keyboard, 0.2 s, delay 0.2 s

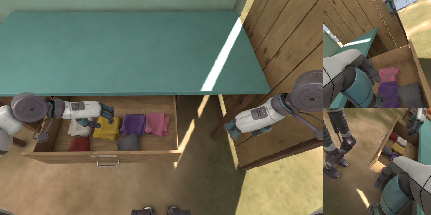R 306 553 204, 25 97 1, -97 25 1, 43, tips 21 26 153, 30 90 154, 6 90 154. L -246 609 276, 17 98 5, -90 17 -40, 32, tips 21 -32 153, 29 -84 155, 6 -84 154. Base. Head 0 60. Camera 1439, 0 87 50, 100 0 0

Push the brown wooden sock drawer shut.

R> x1 L> a4 s10 i2 q5 l2 x1
